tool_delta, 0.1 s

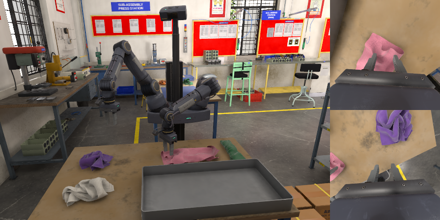R -324 457 1162, 0 100 0, -94 0 34, 35. L 5 616 1092, 1 100 0, -57 1 82, 48. Base. Camera 665, -1 32 95, 100 3 0

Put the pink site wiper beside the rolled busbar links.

R500500500 L503501499501500464500 B500500500
